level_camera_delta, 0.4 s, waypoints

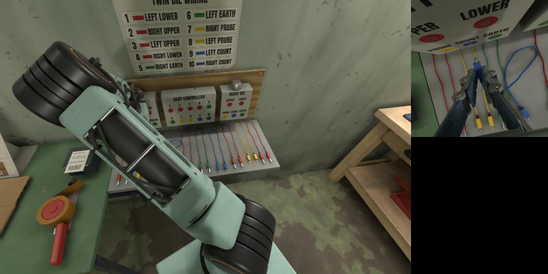R -284 612 587, -5 95 29, 99 1 16, 12. Camera 748, 0 74 67, 100 0 0

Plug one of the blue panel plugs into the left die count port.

R496498514499500502488
